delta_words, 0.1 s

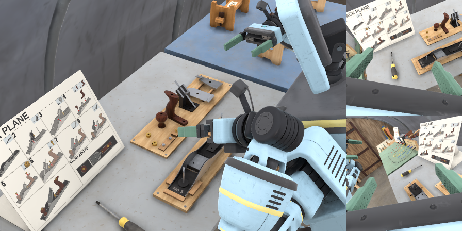R 205 680 1153, -76 15 -63, -58 27 77, 110. L 70 631 721, -56 55 61, 83 35 44, 110. Base. Camera 1025, 0 63 78, 100 0 0

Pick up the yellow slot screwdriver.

R right 0 L left 8 down 3 away 4 tipnear 3 cw 3 tipleft 1 B500500500
